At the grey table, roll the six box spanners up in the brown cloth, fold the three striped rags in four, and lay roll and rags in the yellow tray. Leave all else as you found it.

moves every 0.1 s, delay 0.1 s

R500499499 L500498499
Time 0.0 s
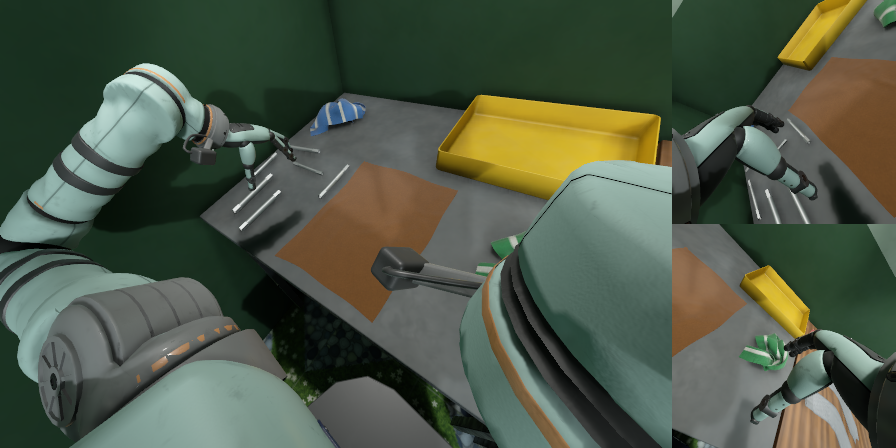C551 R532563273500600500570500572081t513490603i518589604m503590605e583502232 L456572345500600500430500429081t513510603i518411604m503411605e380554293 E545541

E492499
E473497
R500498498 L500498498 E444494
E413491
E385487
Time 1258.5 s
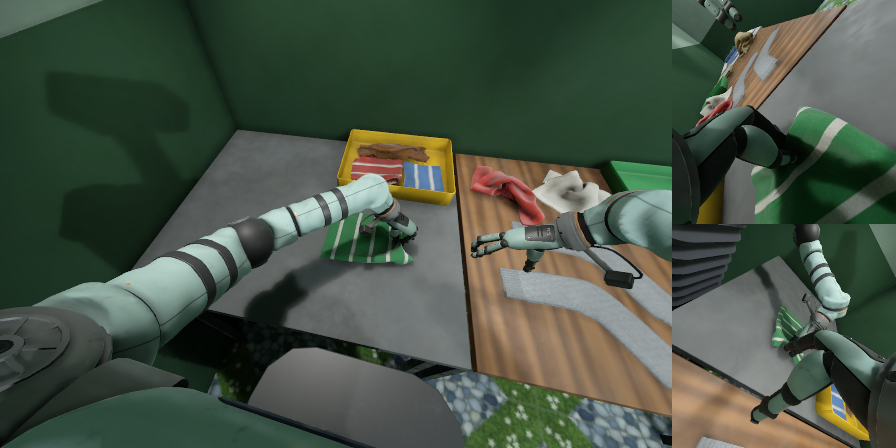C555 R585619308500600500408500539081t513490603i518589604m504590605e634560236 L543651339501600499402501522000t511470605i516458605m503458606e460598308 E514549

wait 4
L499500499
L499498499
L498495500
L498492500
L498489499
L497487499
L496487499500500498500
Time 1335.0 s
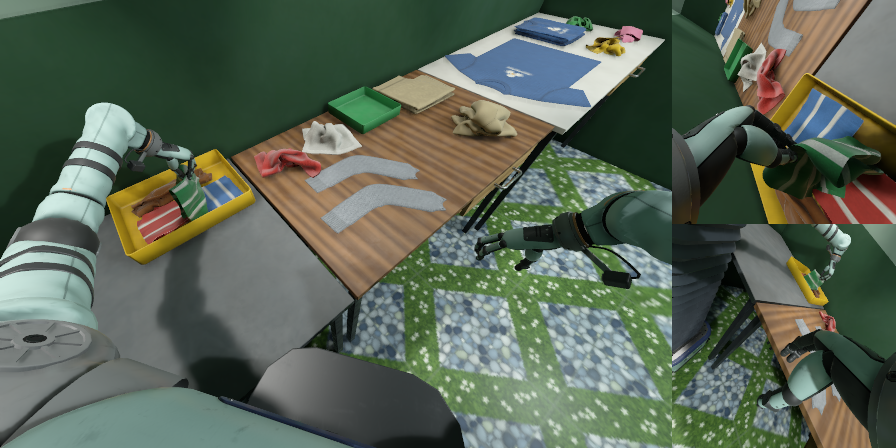C555 R582615306501600500408501539061t513503605i518577606m504577605e632558233 L392619379478598500425483436000t510469605i519459605m503457606e393577295 E514549

L508507504501500499500
L507508504502500498500
L507508505502501498500
L507507504502501498500
L507508504503500497500
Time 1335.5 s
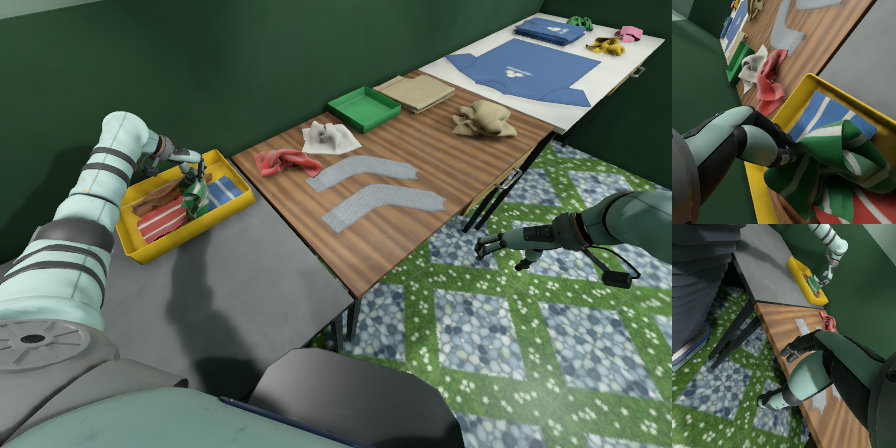C555 R582615306501600500408501539061t513503605i518577606m504577605e632558233 L396624382481598502424487436000t510469605i519459605m503457606e398580297 E514549

L506508503503500496500
L505507503503501496500
L505506503503501497500
L504504502
L502502500502500499500
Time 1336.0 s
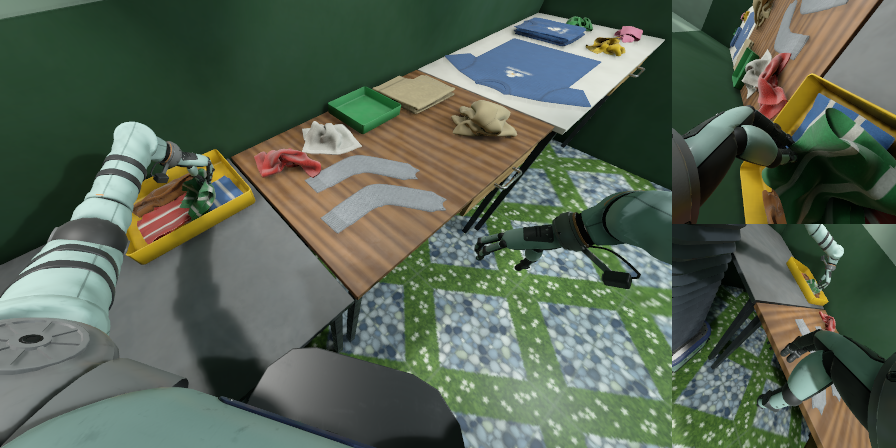C555 R582615306501600500408501539061t513503605i518577606m504577605e632558233 L399629385487599507423495436000t510469605i519459605m503457606e400582298 E514549

L501500499
hold
hold
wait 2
L500496498
L499494497
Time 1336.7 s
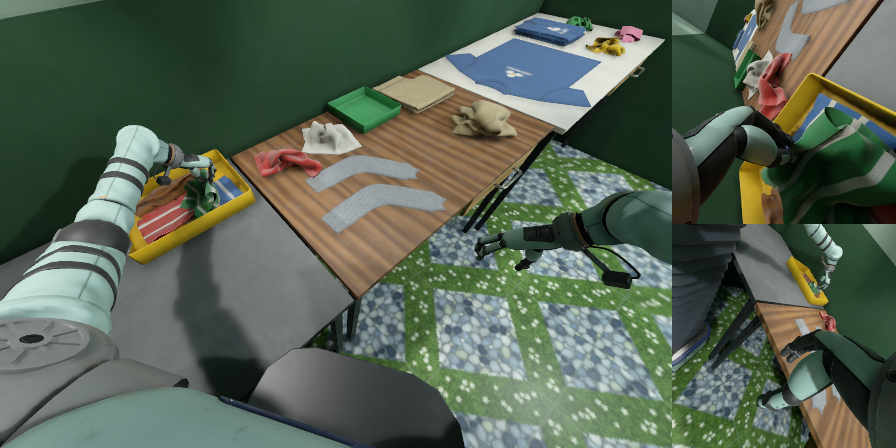C555 R582615306501600500408501539061t513503605i518577606m504577605e632558233 L399630385488599509423496436000t510469605i519459605m503457606e400582298 E514549

L497490496499500500500
L495486495
L494484494500500501500
L494483494499500501500
L494483494499500501500
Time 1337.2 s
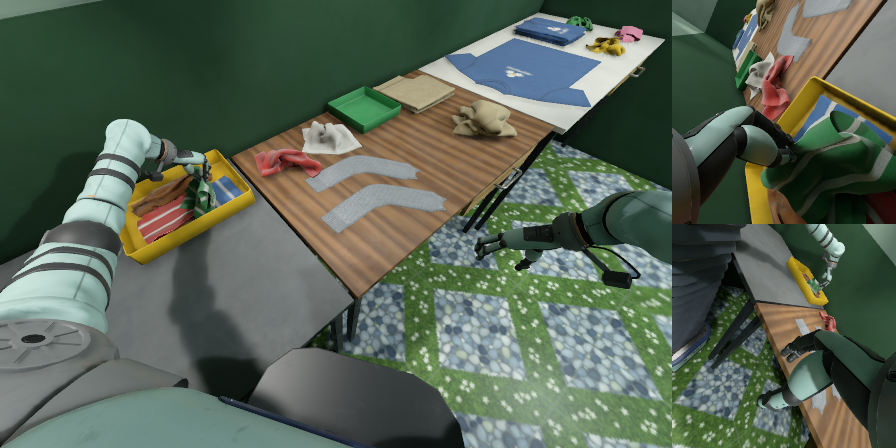C555 R582615306501600500408501539061t513503605i518577606m504577605e632558233 L397625384487599508423495436000t510469605i519459605m503457606e397581296 E514549

L495482494
L495482493
L495482494499499500500
L495483494
L495482494500499499500
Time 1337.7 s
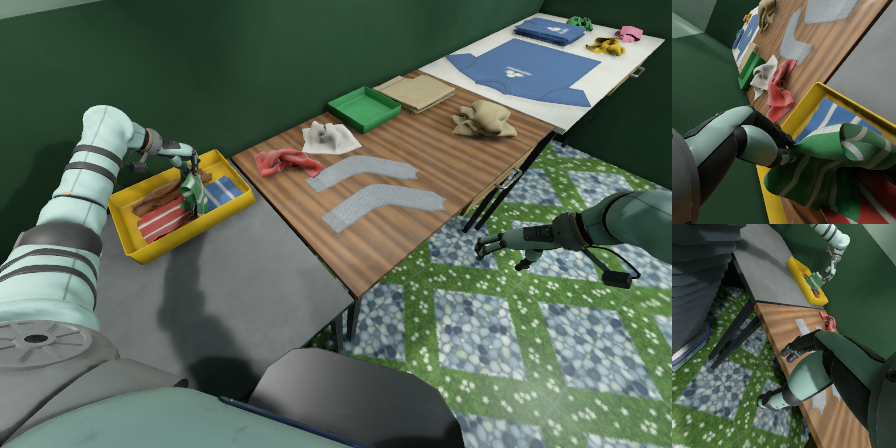C555 R582615306501600500408501539061t513503605i518577606m504577605e632558233 L394616381486599506423494436000t510469605i519459605m503457606e393578294 E514549

L496482493500499498500
L496481493
L497482494500499499500
L497483494500499498500
L498483493500498498500
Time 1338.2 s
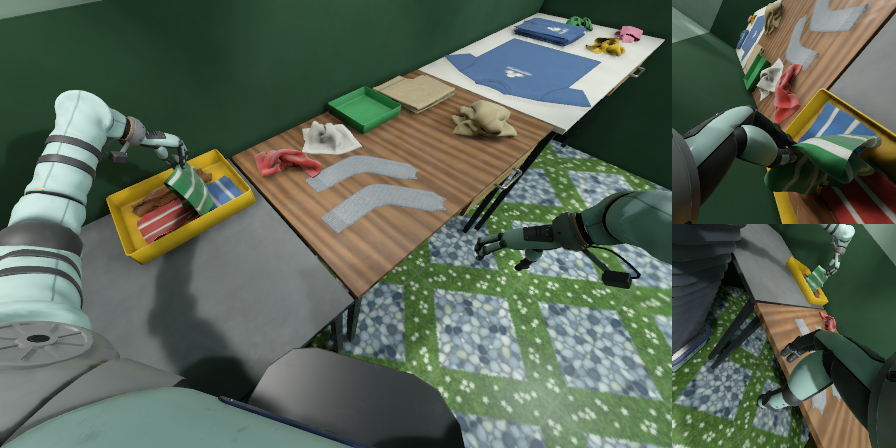C555 R582615306501600500408501539061t513503605i518577606m504577605e632558233 L392607378488599506425495435000t510469605i519459605m503457606e389575292 E514549

L500485492499495498500
L502488491499491498500
L506491489500488498500
L508493488500486498500
L510495488500484498500e491505484
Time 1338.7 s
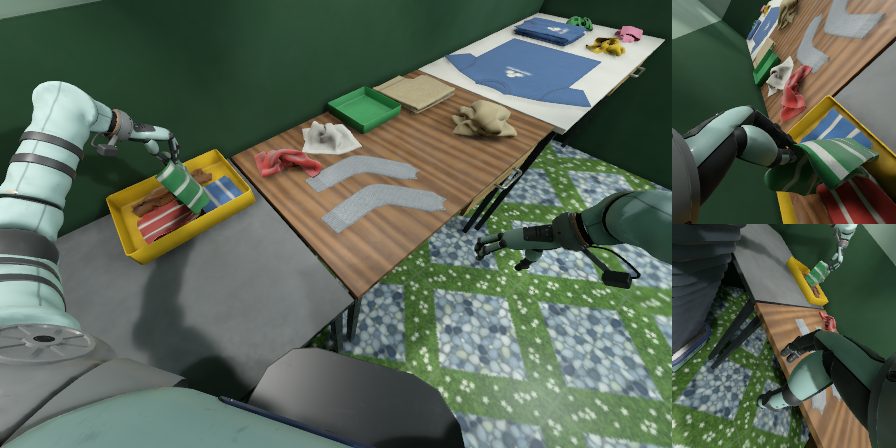C555 R582615306501600500408501539061t513503605i518577606m504577605e632558233 L393600374491600504434497425000t510469605i519459605m503457606e384573286 E514549

L511496488500483498500
L511496487500483498500
L511495487500483497500
L511495488500483497500
L511496488500483498500
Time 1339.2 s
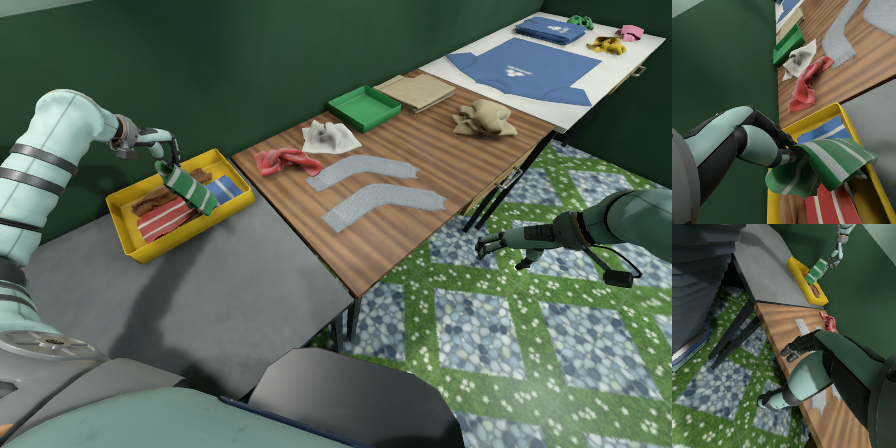C555 R582614306501600500408501539061t513503605i518577606m504577605e632558233 L398598367494600502461499408000t510469605i519459605m503457606e378573276 E514549

L511497488500483498500
L510497489500483498500
L510498490500483498500e499498498
L510500491500483499500e500499500
L511500491500483499500e500497502
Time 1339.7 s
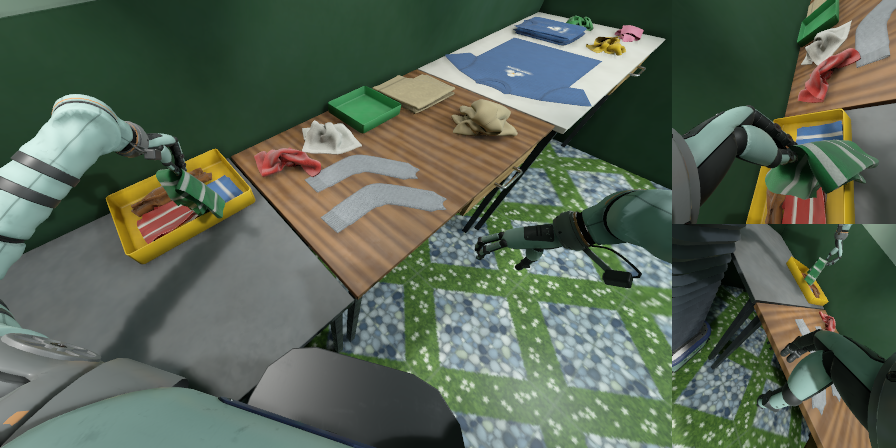C555 R582614306501600500408501539061t513503605i518577606m504577605e632558234 L404597362497600501493500400000t510469605i519459605m503457606e376571272 E514549

L511500491500483499500
L510499491500483499500
L510499491500483499500
L510500491500483499500
L511500491499483499500
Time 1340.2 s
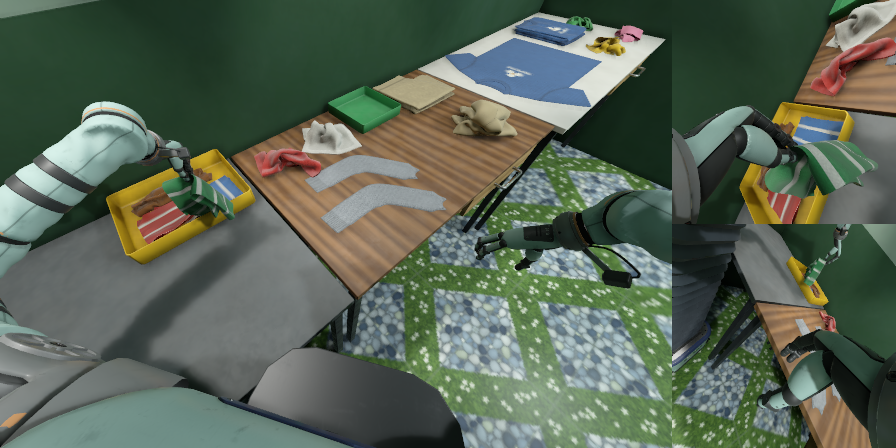C555 R582614306501600500408501539061t513503605i518577606m504577605e632558234 L411599357498600500529501404000t510469605i519459605m503457606e376568274 E514549

L511500491499483499500
L509499492500484499500
L508499493501486499500
L506499494501490500500
L503499496500494500500
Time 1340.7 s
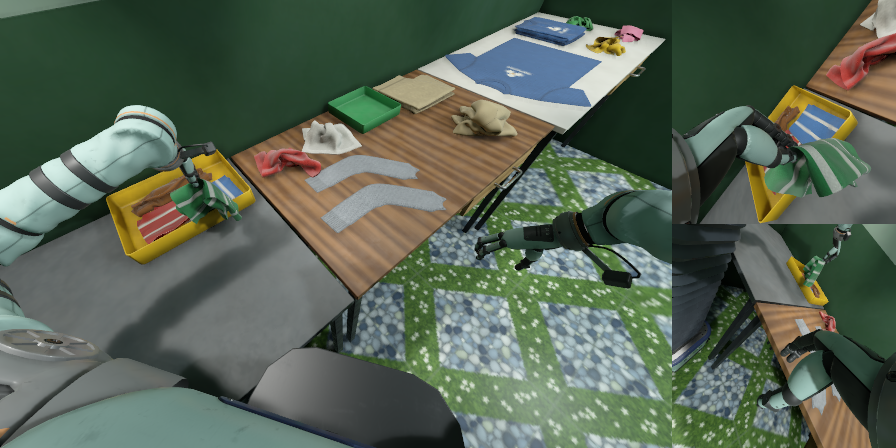C555 R582614306501600500408501539061t513503605i518577606m504577605e632558234 L416599353500600500554500416000t510469605i519459605m503457606e377565279 E514549

L501498498
L501498499500499500500
hold
hold
hold
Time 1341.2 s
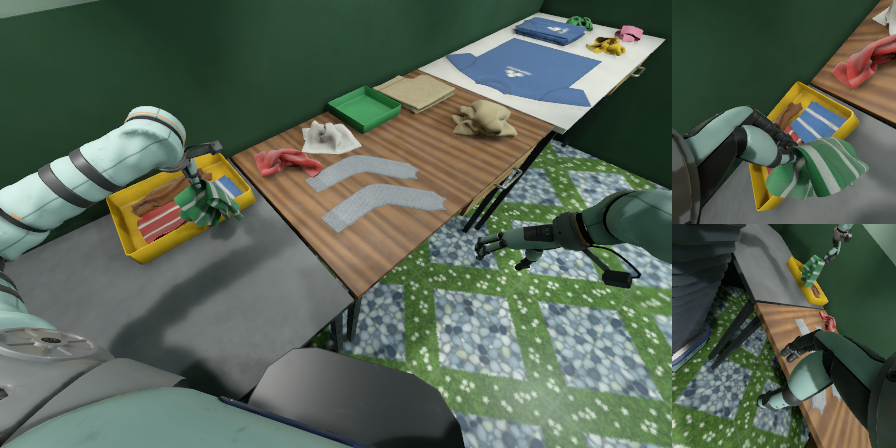C555 R582614306501600500408501539061t513503605i518577606m504577605e632558234 L417599352499600500559500419000t510469605i519459605m503457606e378565280 E514549

hold
hold
hold
hold
hold
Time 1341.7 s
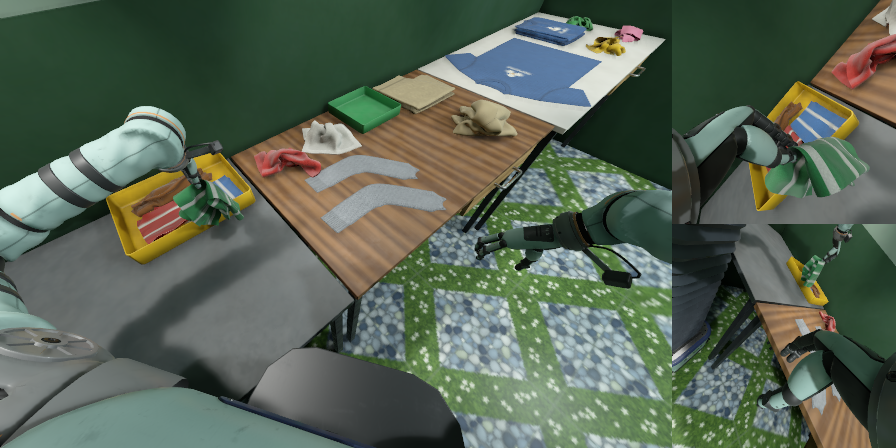C555 R582614306501600500408501539061t513503605i518577606m504577605e632558234 L417599352500600500559500419000t510469605i519459605m503457606e378565280 E514549

hold
hold
hold
hold
hold
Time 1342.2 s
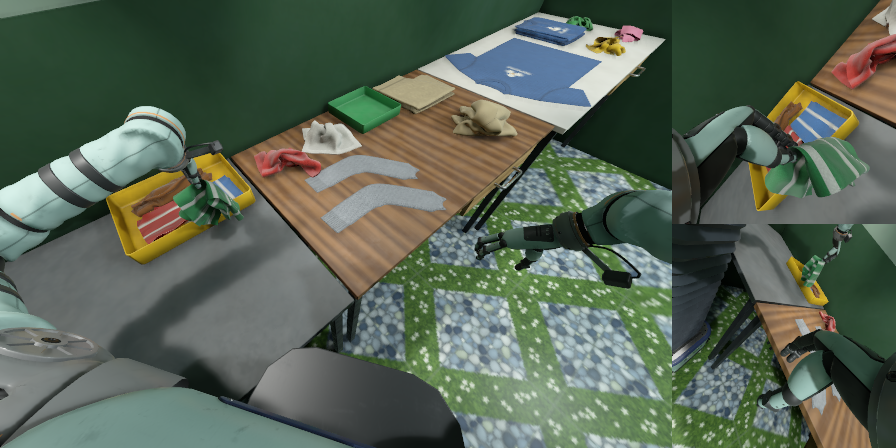C555 R582614306501600500408501539061t513503605i518577606m504577605e632558234 L417599352500600500559500419000t510469605i519459605m503457606e378565280 E514549

hold
hold
hold
hold
L499501499500499499500
L499504499e503508501
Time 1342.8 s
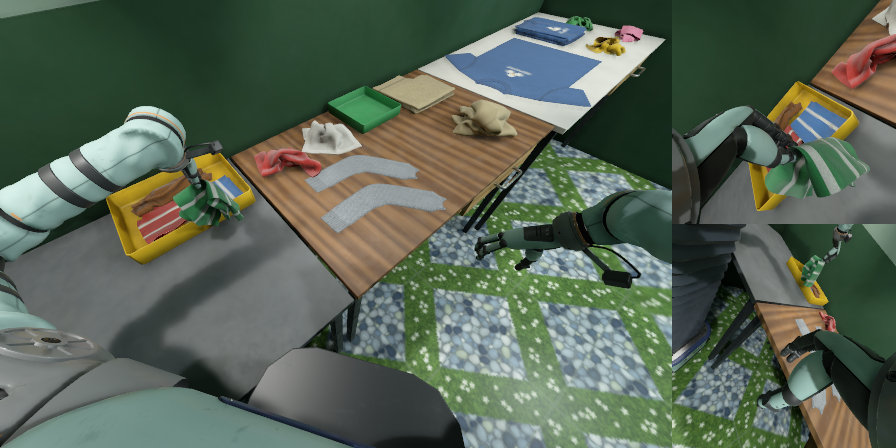C555 R582614306501600500408501539061t513503605i518577606m504577605e632558234 L417599352500600500559500419000t510469605i519459605m503457606e378565280 E514549

L500509499499499500500
L500513500499498500500
L499515501499497499500
L499516501499498499500
L498515502499498499500
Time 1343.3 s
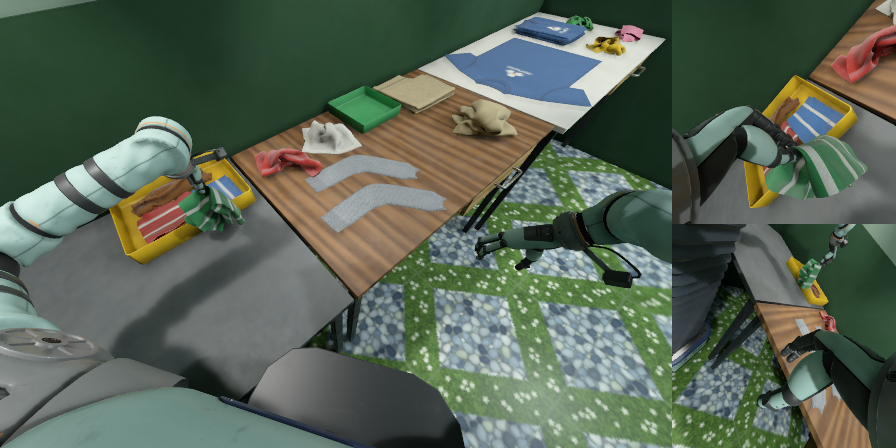C555 R582614306501600500408501539061t513503605i518577606m504577605e632558234 L416607353501600498562498421000t510469605i519459605m503457606e379571280 E514549

L496513504499498499500
L494510507498499498500
L492507509
L491505509499500499500
L491505509498500498500
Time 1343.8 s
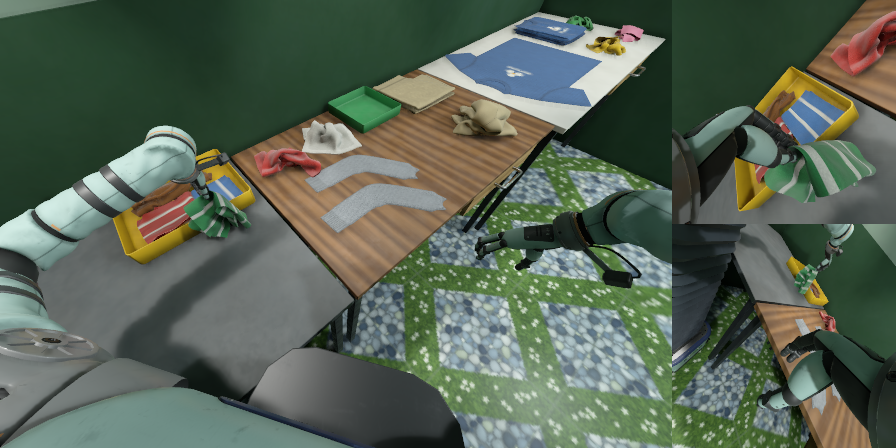C555 R582614306501600500408501539061t513503605i518577606m504577605e632558234 L414613356504600495563494423000t510469605i519459605m503457606e381574281 E514549

L491505509
L491505510499500499500
L491505510498500498500
L492505509498500498500
L492505509498500498500
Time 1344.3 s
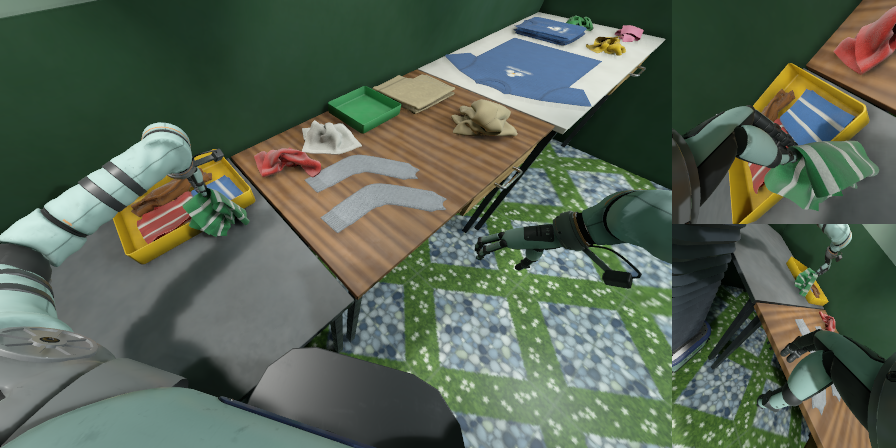C555 R582614306501600500408501539061t513503605i518577606m504577605e632558234 L409617362507599491563489423000t510469605i519459605m503457606e383575283 E514549

L492505509498500498500
L492504509498500498500
L492505509498500498500
L492505509498500498500
L491505508498500498500
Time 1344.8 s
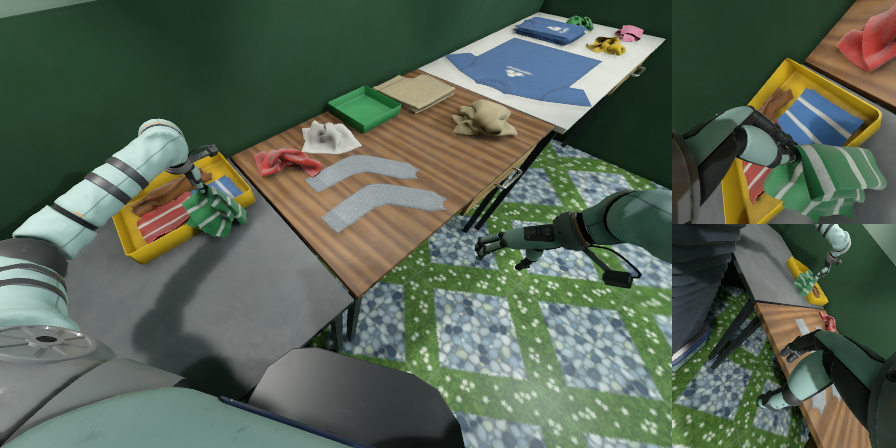C555 R582614306501600500408501539061t513503605i518577606m504577605e632558233 L404621368511598486562482424000t510469605i519459605m503457606e386577286 E514549

L492504509498500498500
L492504509498500499500
L492504508498500499500
L492504508498500498500
L493503507498500498500
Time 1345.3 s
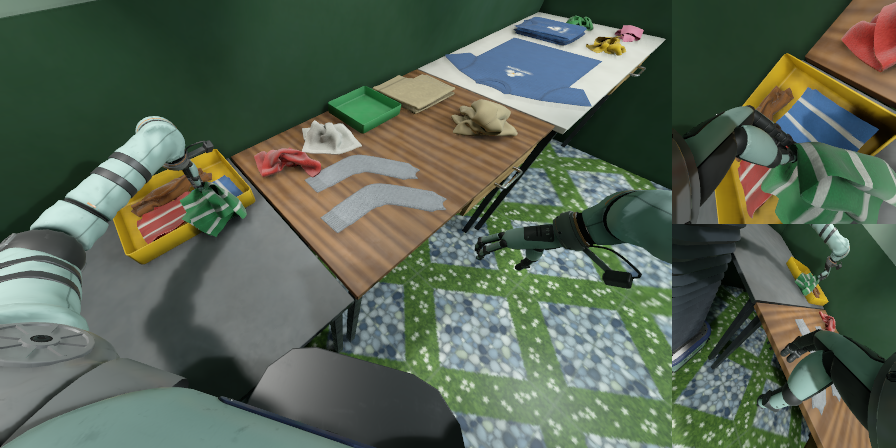C555 R582614306501600500408501539061t513503605i518577606m504577605e632558233 L399624374515597481561476425000t510469605i519459605m503457606e390578291 E514549

L494503506
L496502504499500499500
L497500502
hold
hold
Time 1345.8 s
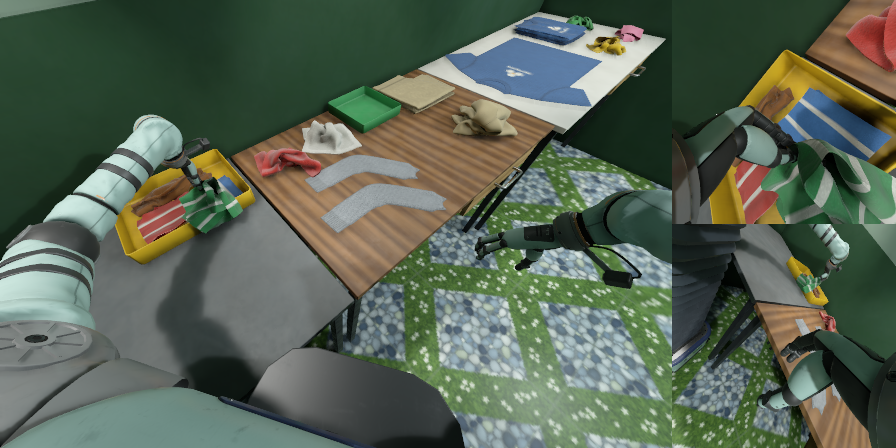C555 R582614306501600500408501539061t513503605i518577606m504577605e632558233 L397626376517596478561472425000t510469605i519459605m503457606e393578294 E514549

hold
hold
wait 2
L501498498499498501500
L502496497499496502500
L503495496498494503500
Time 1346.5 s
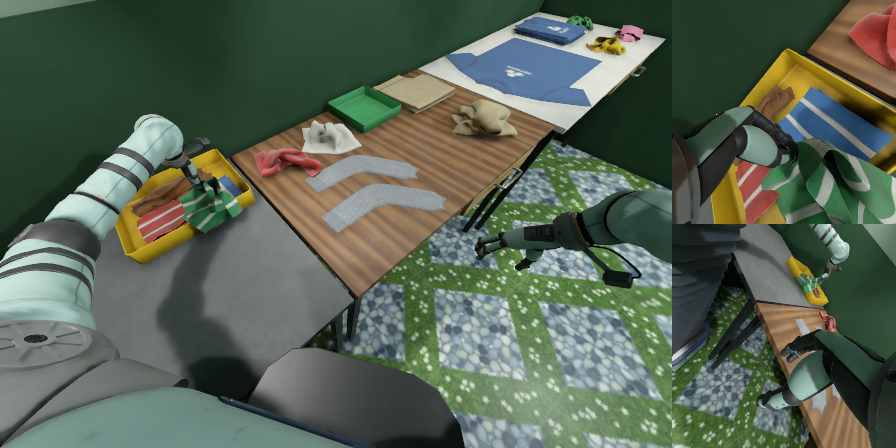C555 R582614306501600500408501539061t513503605i518577606m504577605e632558233 L397626376517596478562472427000t510469605i519459605m503457606e393578294 E514549

L503494495497491504500
L505492494496489505500
L506491493496488505500
L505492493496488505500
L505492493495488506500
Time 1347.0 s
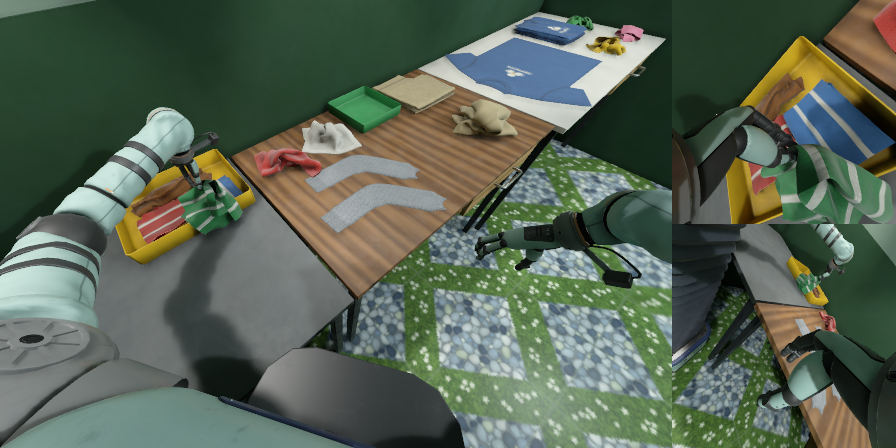C555 R582614306501600500408501539061t513503605i518577606m504577605e632558233 L399623373513596475577474442000t510469605i519459605m503457606e395577296 E514549

L506492493495488506500
L505493494495488505500
L504494495494489504500
L503497496493490503500
L502502498491492501500
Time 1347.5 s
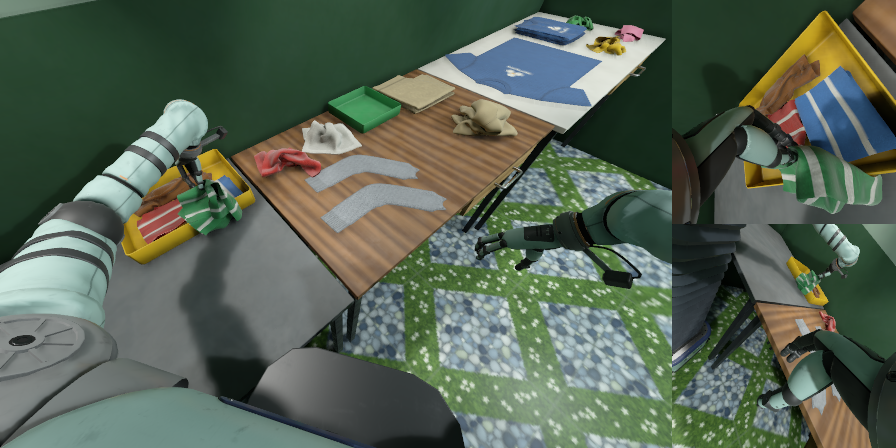C555 R582614306501600500408501539061t513503605i518577606m504577605e632558233 L402620370511594467591477466000t510469605i519459605m503457606e402575303 E514549

L500505500490493500500
L500506501490495499500
L500506501491497498500
L500504501494498498500
L499502500496498499500
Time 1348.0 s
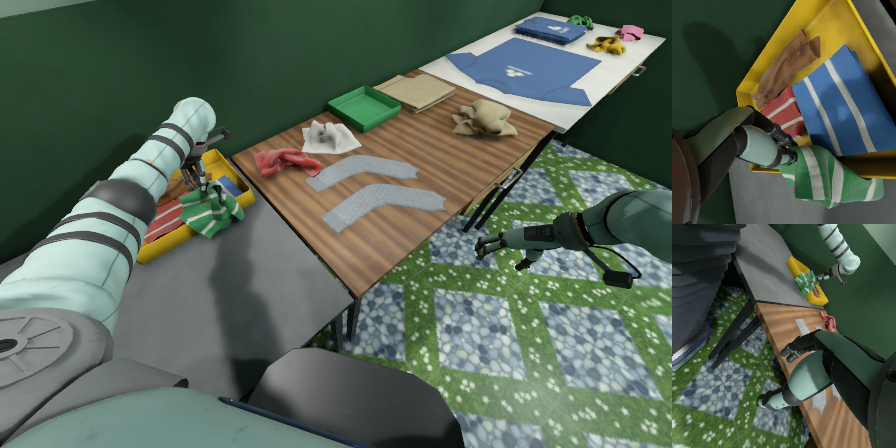C555 R582614306501600500408501539061t513503605i518577606m504577605e632558233 L402624371517586453593470478000t510469605i519459605m503457606e412573310 E514549

hold
hold
hold
hold
hold
hold
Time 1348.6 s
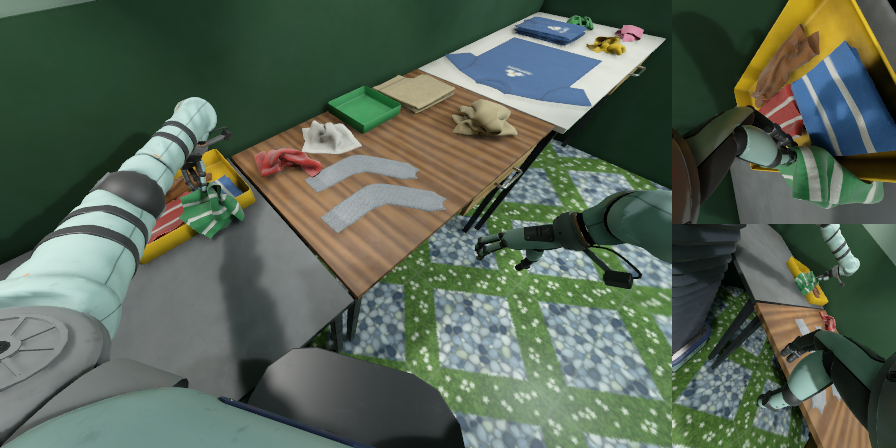C555 R582614306501600500408501539061t513503605i518577606m504577605e632558233 L401624371518585451593469480000t510469605i519459605m503457606e416571313 E514549

L500498499501502500500
L499498500503504499500
L498498501506506499500
L496498503508509499500
L495499504509511498500
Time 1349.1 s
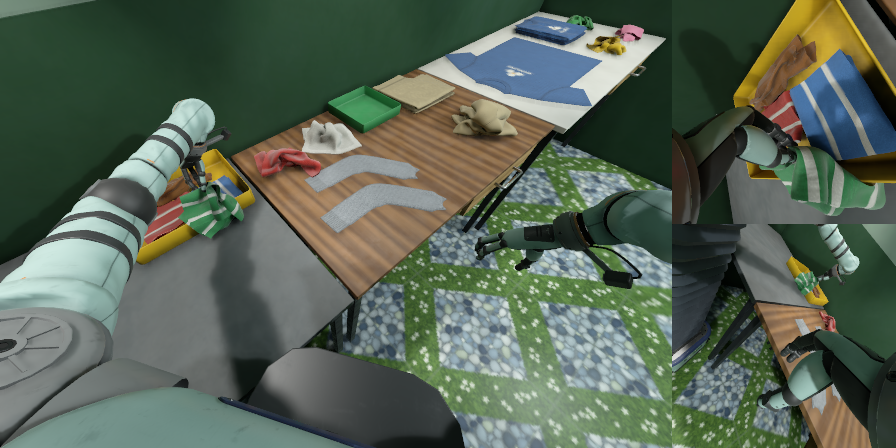C555 R582614306501600500408501539061t513503605i518577606m504577605e632558233 L401624372515588455591470471000t510469605i519459605m503457606e412572311 E514549

L495498505510512498500
L495498505510512498500
L494499505510512498500
L493499506509511498500
L493499507509510497500
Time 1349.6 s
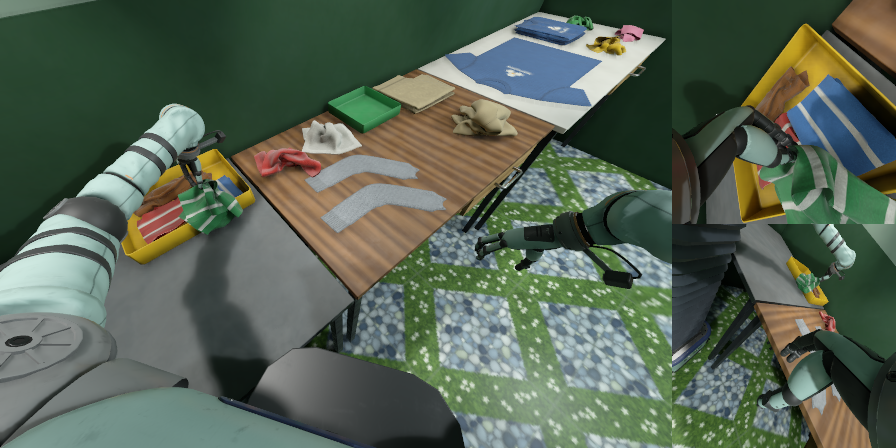C555 R582614306501600500408501539061t513503605i518577606m504577605e632558233 L397625376509595469580475446000t510469605i519459605m503457606e402575303 E514549

L493499508508509497500
L493499508507508498500
L493500508507508497500
L492500508507508497500
L492500507506507498500
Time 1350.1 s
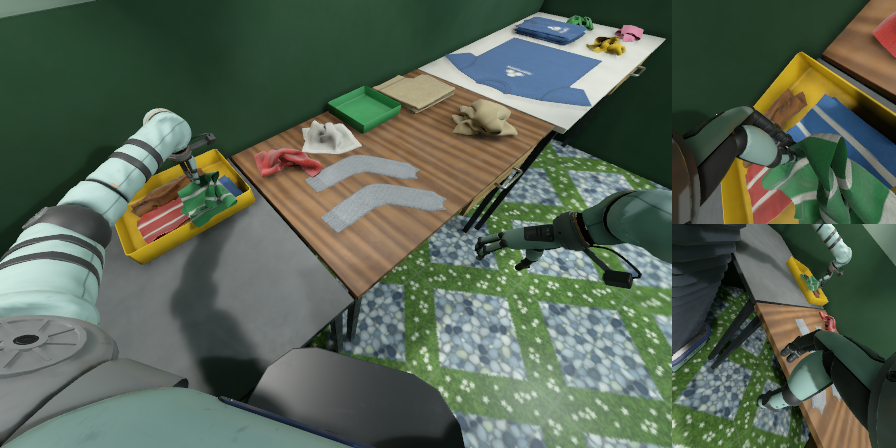C555 R582614306501600500408501539061t513503605i518577606m504577605e632558233 L393626382510598482567480429000t510469605i519459605m503457606e396575299 E514549

L493500507505505499500
L494500507504503499500
L494500507504502500500
L493499507503501502500
L494499506503500502500
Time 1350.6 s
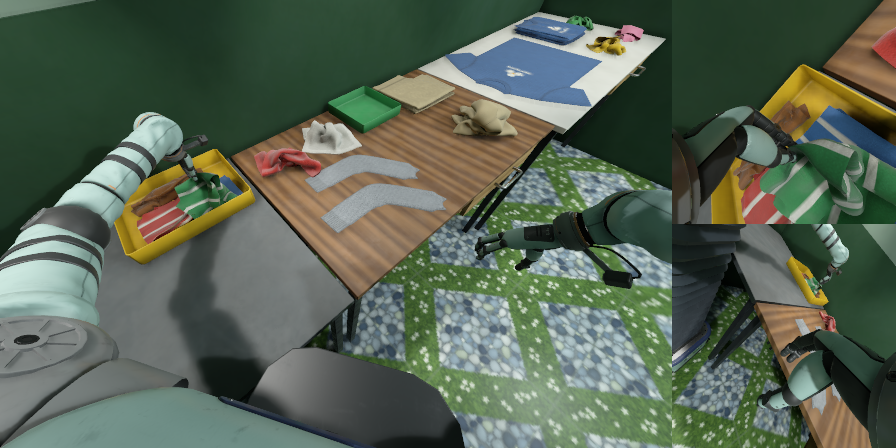C555 R582614306501600500408501539061t513503605i518577606m504577605e632558233 L389626387509599488562485423000t510469605i519459605m503457606e397575300 E514549

L495500506503500502500
L496500505
L497499503501500501500
L498499501501500501500
L499499500
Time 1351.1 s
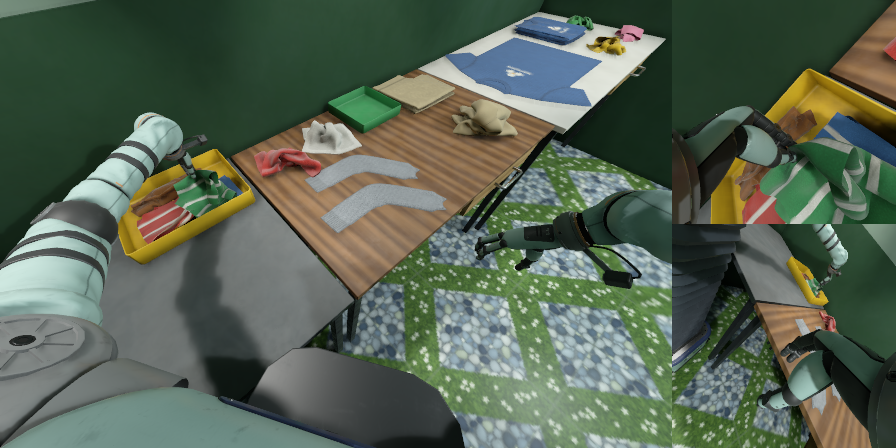C555 R582614306501600500408501539061t513503605i518577606m504577605e632558233 L387627390507599491563489423000t510469605i519459605m503457606e399575301 E514549

hold
hold
L501496498
L502495496501500500500
L503493495
L504491494
